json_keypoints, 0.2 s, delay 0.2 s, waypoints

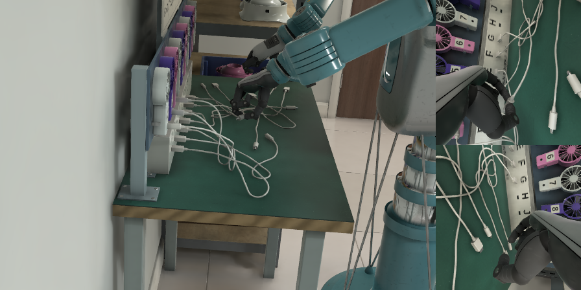R 491 -289 77, 30 -42 -86, 81 59 0, 15, tips 17 26 106, 18 68 107, 7 43 74. L 477 97 66, 23 41 -88, -86 50 1, 0, tips 17 -36 106, 19 -57 108, 6 -45 62. Base. Camera 309 1539 605, 14 -91 -39, -98 -18 6
{"right": {"points": [455.1, -238.7, 179.4, 477.0, -299.1, 76.6, 505.3, -278.7, 76.5], "thumb": [17.5, 25.6, 105.9], "index": [17.6, 67.8, 107.4], "middle": [6.7, 43.2, 73.9]}, "left": {"points": [449.6, 48.6, 172.1, 468.4, 102.5, 66.1, 485.9, 92.3, 65.9], "thumb": [17.2, -35.9, 106.5], "index": [19.5, -57.3, 108.3], "middle": [6.2, -45.1, 61.9]}, "base": [0.0, 0.0, 0.000]}

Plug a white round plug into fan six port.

{"right": {"points": [455.1, -238.9, 179.4, 476.5, -299.6, 76.5, 505.6, -278.6, 76.5], "thumb": [17.4, 25.6, 106.0], "index": [18.5, 67.2, 107.3], "middle": [6.7, 43.5, 73.5]}, "left": {"points": [451.6, 37.3, 181.6, 476.6, 89.5, 76.0, 492.8, 77.8, 75.9], "thumb": [18.7, -46.9, 100.7], "index": [20.6, -47.3, 102.1], "middle": [6.2, -44.8, 62.2]}, "base": [0.1, -0.7, 0.000]}
